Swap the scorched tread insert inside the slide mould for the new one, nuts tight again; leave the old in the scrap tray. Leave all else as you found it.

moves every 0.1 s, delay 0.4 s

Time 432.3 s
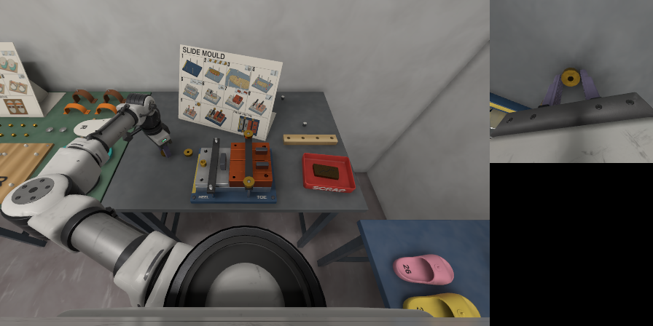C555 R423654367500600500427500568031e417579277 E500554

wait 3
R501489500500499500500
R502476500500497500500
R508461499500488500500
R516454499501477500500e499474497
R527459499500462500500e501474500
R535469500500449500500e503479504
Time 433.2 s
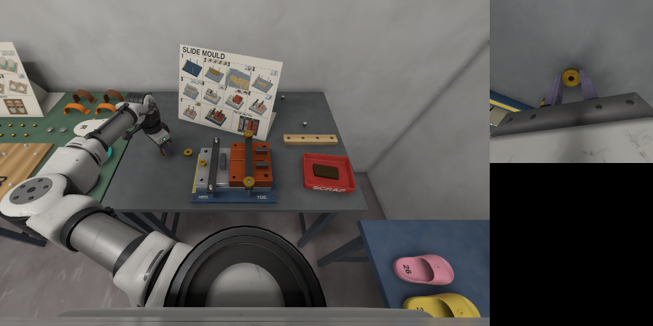C555 R423649366500600500426500567031e417577277 E500554

R540478500500442499500e504484506
R541481500501441499500e505485508
R541482499501441499500e506484509
R542482499500440499500e507482509
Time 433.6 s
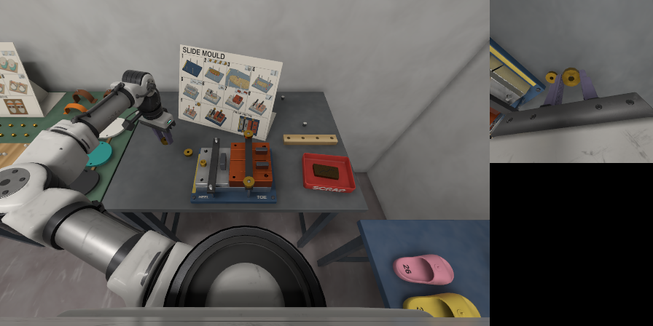C555 R433633366499600500403499523031e417567277 E500554

R541482499500440499500e509481512
R541482499500440499500e510481512
R540482499501441500500e511480512
R538482500501444500500e512480512
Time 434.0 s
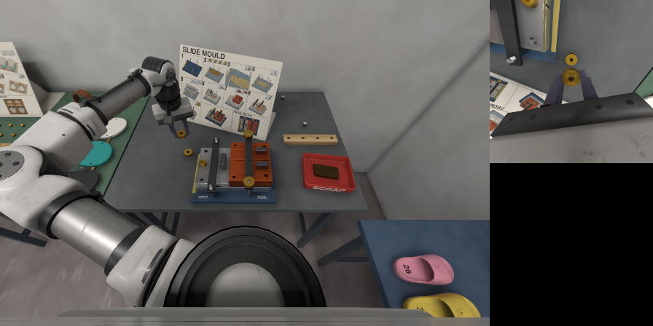C555 R450625365500600500419500442031e419560280 E500554

R533484500501451499500e512480511
R527489500500460499500
R519497499500472499500
R512504500500482500500
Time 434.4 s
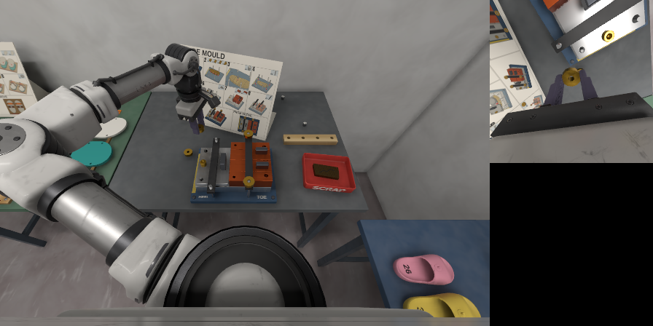C555 R467618365499600500489500401031e424551285 E500554

R505509500500491500500
R501510500
R500508500
R500504500
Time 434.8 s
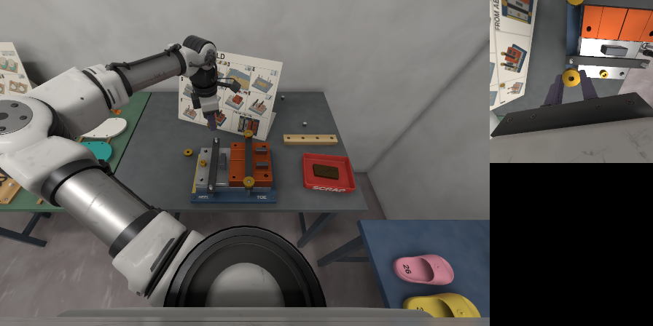C555 R475616365500600500532500405031e427548288 E500554

hold
hold
hold
R500510500
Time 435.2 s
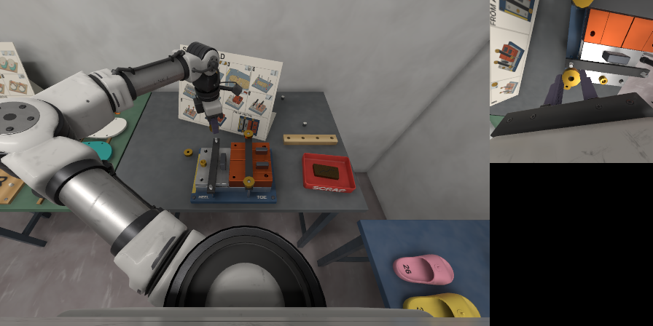C555 R476619365500600500535500406031e427549289 E500554

R500520500e499507502
R500523500
R500519500
R500515500
R500512500
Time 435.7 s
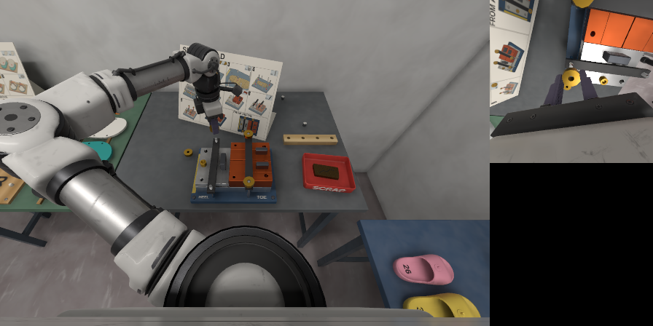C555 R476622365500600500534500406031e427551290 E500554

R500510500
R500508500
R500505500
hold
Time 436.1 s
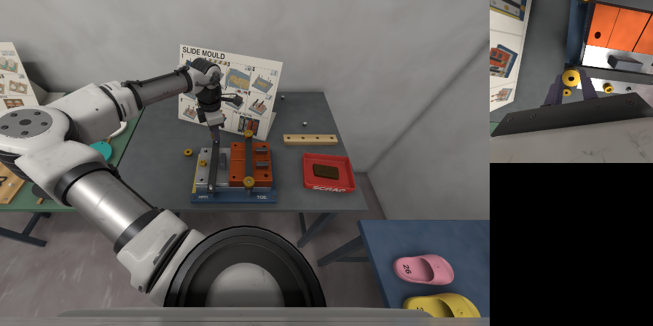C555 R476630365500600500534500406031e426554290 E500554

hold
R501501500500524499500e499502499
R501501500500547500500
R501501500500558500500e498508500
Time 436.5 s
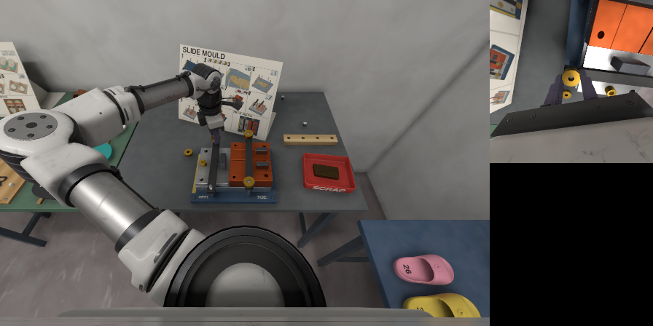C555 R476632365500600500535500406031e426555291 E500554

R501501500499559500500
R501501500499559500500e499508501
R502501500499559500500
R502501500499559500500e499508501
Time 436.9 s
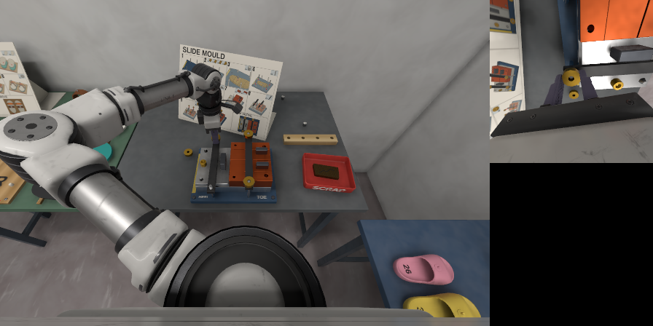C555 R476632365500600500493500400031e426557290 E500554

R502501500499560501500
R502501500499560501500e501505503
R502501500499559501500
R501501500499559501500e500504501
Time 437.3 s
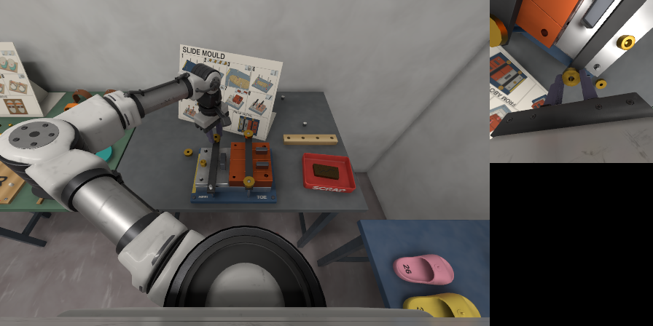C555 R476632365500600501421501438031e425561290 E500554

R501501500499560501500
R501501499500560501500e501503502
R501501499500559501500
R501501499500559501500e501503502
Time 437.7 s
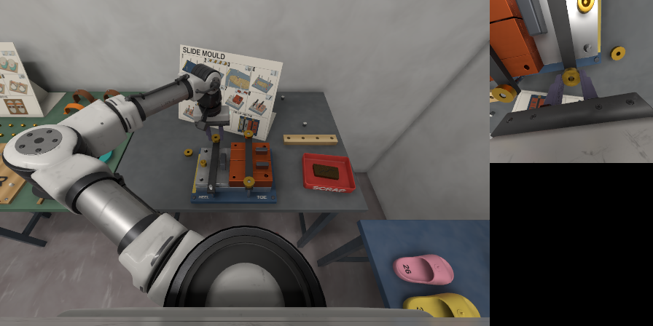C555 R476632365501600500402501517031e425564290 E500554

R501501499500559501500
R501501499500559501500e501503502
R501501499500559501500
R501501499500559501500e499503499
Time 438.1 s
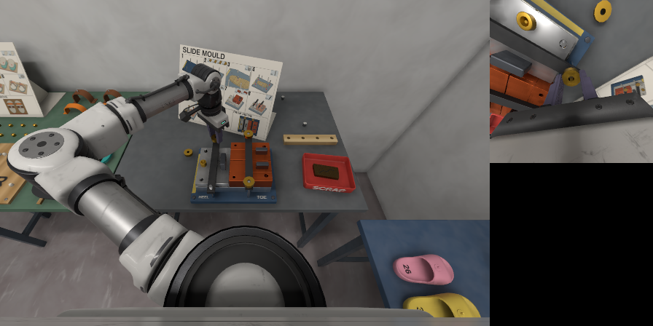C555 R476632365501600500448500585031e424565290 E500554

R501501500499559501500
R501501500499559501500e501502502
R500501500499560500500
R500501500499560500500e500501500
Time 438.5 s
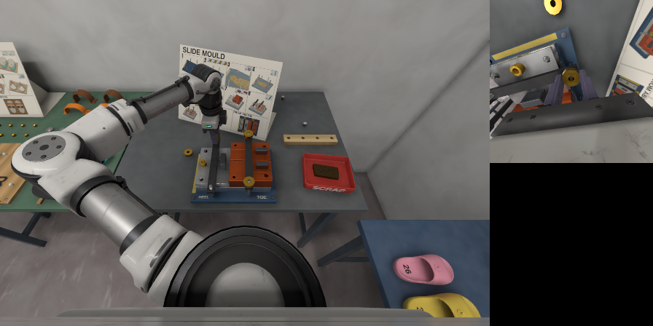C555 R476632365500600500529500596031e424567290 E500554

R500501500499559501500
R501501500500559501500e500501500
R501501500500555501512
R501501500500536501500
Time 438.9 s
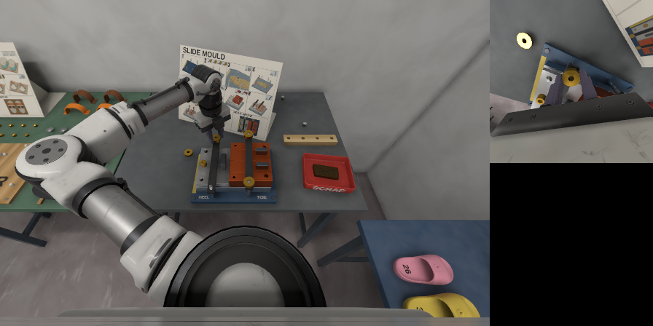C555 R476632365500600500591499542031e424569290 E500554

hold
R500501500500503501500
R499500500500496500500
R500500500500476500500e501496501
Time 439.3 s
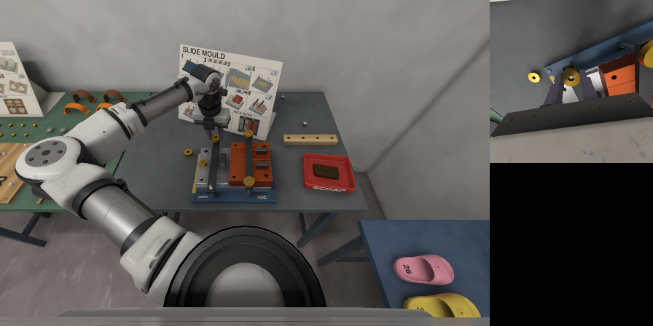C555 R476632365501600500594500465031e424569290 E500554

R500500500500455500500
R500499500500444500500e501495501
R500499500500442499500
R500500501501441500500e500498500
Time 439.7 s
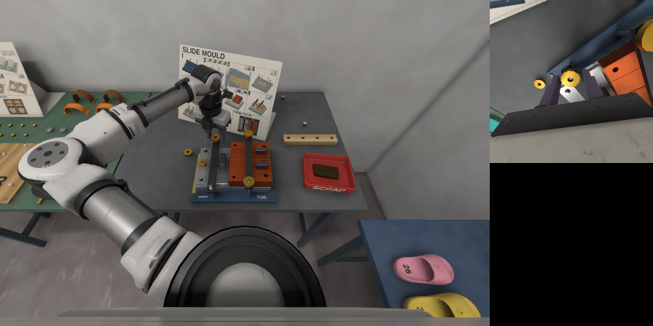C555 R476632364500600500594500465043e424569290 E500554

R500501501501441500500e501496501
R500500500500441500500
R500499499500441499500e501496501
R500499500500441500500
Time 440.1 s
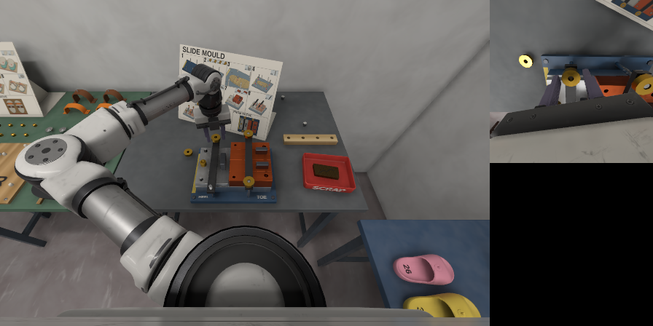C555 R476632365500600500591500542043e424568290 E500554

R500500500501441500500e501496501
R500501500501441500500e500495499
R500500500500441499500
R500500500500441499500e502495502
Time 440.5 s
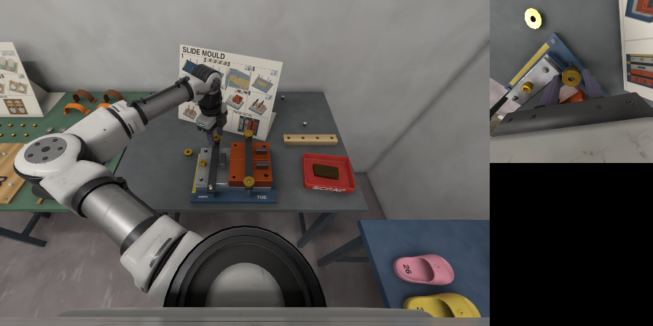C555 R476632365500600500528500596043e424567290 E500554

R500500500500441500500
R500500500500442500500e501493500
R500500500501442500500
R500499500501441500500e501494500
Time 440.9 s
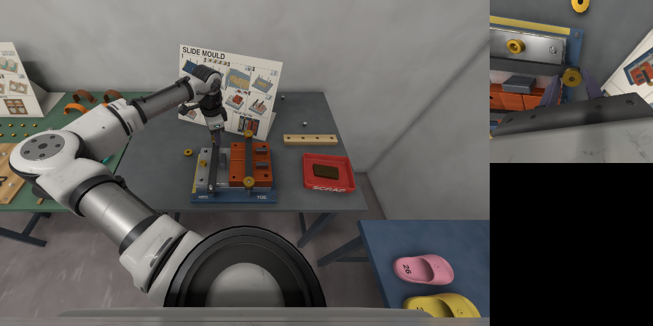C555 R476632365500600500447500585043e424565290 E500554

R500500500500441499500
R500500500500441499500e501493500
R500500500500441500500
R500499500500441500500e502492501
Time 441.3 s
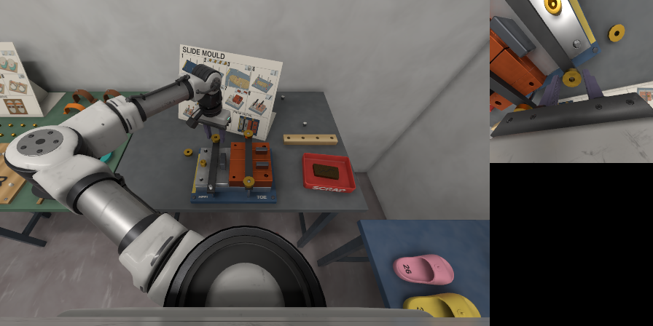C555 R476632365500600500401500517043e425562290 E500554

R500500500501441500500
R500500500501441500500e501492499
R500500500501441499500
R500500500500441499500e502491500
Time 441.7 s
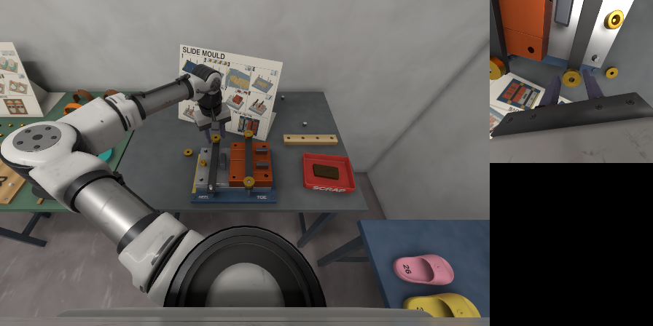C555 R476632365500600500422500437043e425560291 E500554

R500500500500445499460
R500499501500465500460
R500500500500486500460
hold
